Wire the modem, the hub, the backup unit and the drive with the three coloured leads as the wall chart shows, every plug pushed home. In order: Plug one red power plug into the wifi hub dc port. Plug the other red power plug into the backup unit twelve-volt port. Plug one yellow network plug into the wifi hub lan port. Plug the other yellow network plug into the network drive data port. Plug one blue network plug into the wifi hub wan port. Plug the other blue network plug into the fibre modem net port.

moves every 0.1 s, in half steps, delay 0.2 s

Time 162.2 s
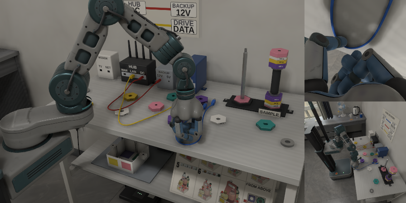C528 R520655468504599489572489431000t500464658i479500586m500482615r506500644e465540473

R465504518497500505500t500488500
R464506520497500505500t500485499
R464506522497500505500t500486499
R462504522495500505500t500490500
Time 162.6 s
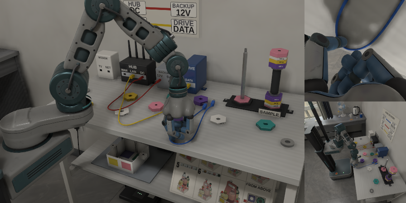C528 R513654471501599486572490431001t500462658i479500586m500482615r506500644e462539476

R462504522495500505500t500497502
R464504522t500506503
R466504521497500503500t500507503
R464504522497500503500
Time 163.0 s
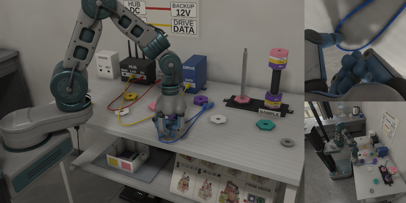C528 R505655475498599483572490431010t500453656i479500586m500482615r506500644e458538480

R463506524497500503500
R463504524497500503500
R465504525497500503500
R465504525497500503500
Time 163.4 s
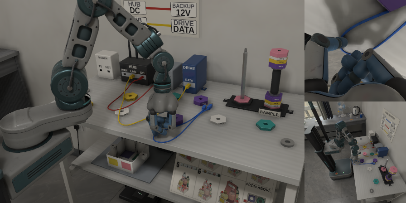C528 R498655479496598482572491431000t500466658i479500586m500482615r506500644e454536483

R465504525
R468506521498498501500
R480506516
R490504506500500502500
